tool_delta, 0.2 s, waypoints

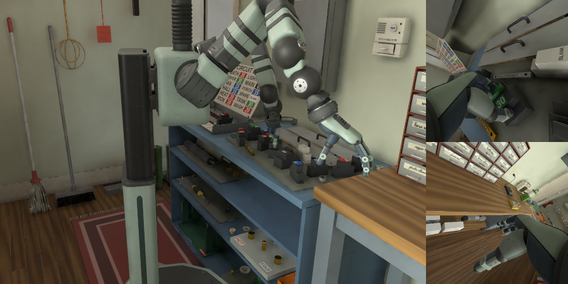R 290 319 752, 0 100 0, 88 0 -48, 81, tips 13 -10 103, 18 89 104, 3 90 105, -11 90 102. L 260 504 1410, 1 100 0, -25 0 -97, 28, tips 12 -10 104, 13 -64 106, 5 -36 62, -9 -34 55. Base. Camera 566, 0 33 94, 100 -1 0

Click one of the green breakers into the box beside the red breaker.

R501501500500500500500 L500500501500500500484t501482498i501515497m500500499r500500500 B500500500
